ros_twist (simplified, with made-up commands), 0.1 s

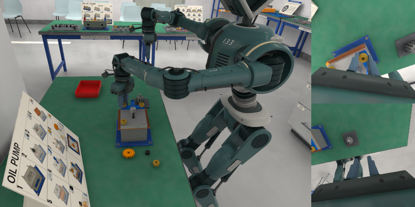R 391 -277 260, 0 0 -100, 0 -100 0, 26. L 530 -10 119, 1 0 -100, -64 -77 -1, 24. Base. Camera 526 830 638, -15 -84 -52, -99 14 4

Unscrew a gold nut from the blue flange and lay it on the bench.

right_twist: {linear: {x: 0.000, y: 0.000, z: 0.000}, angular: {x: 0.00, y: 0.00, z: 0.00}}
right_gripper: {position: 0.026}
left_twist: {linear: {x: 0.000, y: 0.000, z: 0.000}, angular: {x: -0.05, y: 0.03, z: 2.12}}
left_gripper: {position: 0.000}
cmd_vel: {linear: {x: 0.000, y: 0.000}, angular: {z: 0.00}}
